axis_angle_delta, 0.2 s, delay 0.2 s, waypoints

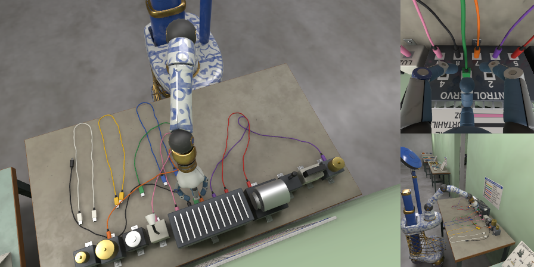R 692 -160 101, 55 -1 -84, 42 87 27, 39, tips 0 -28 141, 29 18 144, 18 -10 95. Base. Camera 860 -230 1086, -37 16 -92, 34 94 2

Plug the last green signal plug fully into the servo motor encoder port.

position: 0.0 0.0 0.0; rotation: -0.82 -0.58 0.04 0.1; gripper: 3.4; thumb: 0.0 0.7 0.1; index: 0.2 0.0 0.2; middle: 0.0 0.0 0.0
base: 0.0 0.0 0.0
